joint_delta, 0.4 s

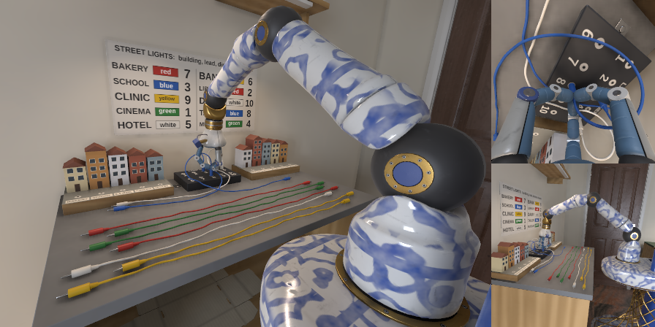R joints -5 47 -8 70 7 56 -5, 666 3 55, 12 -1 -99, 99 2 12, 2, tips 0 -8 132, 8 5 132, -8 5 132. Torso joints 493. Base. Camera -44 341 279, 80 -55 -25, -56 -83 4

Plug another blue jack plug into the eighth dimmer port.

R500493499492499515501529t500485501i513507500m487507500 B500500500
